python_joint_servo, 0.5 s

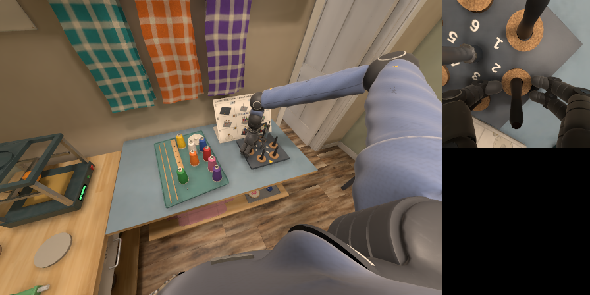R joints 99 54 -123 106 -64 -2 15, 693 -411 28, -1 0 -100, -56 83 0, 50, tips 0 -37 161, 15 36 162, -15 36 162. Torso joints 776. Base. Camera 133 -33 761, 65 -21 -73, -31 -95 0
arm.servo_j([1.719, 0.951, -2.153, 1.842, -1.112, -0.040, 0.264])
arm.gripper.move(0.050)
arm.move_thumb(0.000, -0.037, 0.161)
arm.move_index(0.015, 0.036, 0.162)
arm.move_middle(-0.015, 0.036, 0.162)
torso.move(0.776)
base.move(0.000, 0.000, 0.000)

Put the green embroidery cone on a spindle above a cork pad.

arm.servo_j([1.795, 0.973, -2.114, 1.892, -1.201, 0.004, 0.292])
arm.gripper.move(0.051)
torso.move(0.778)
